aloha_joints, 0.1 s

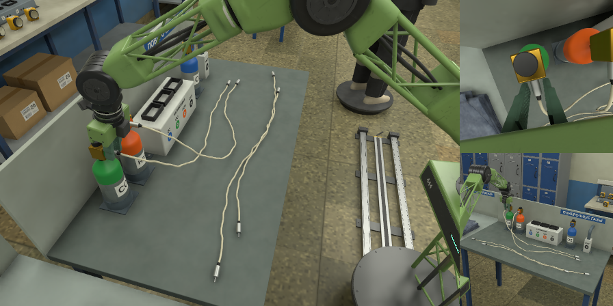R joints -5 50 69 -3 51 14, 1080 76 214, 18 -3 -98, -14 -99 0, 25. Torso joints 663. Base. Camera 693 628 797, 10 -71 -69, -99 -14 0
[-0.084, 0.866, 1.212, -0.053, 0.888, 0.249, 0.24, 0.663, 0.000, 0.000, 0.000]

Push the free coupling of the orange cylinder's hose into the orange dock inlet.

[-0.084, 0.862, 1.211, -0.053, 0.893, 0.249, 0.24, 0.663, 0.000, 0.000, 0.000]
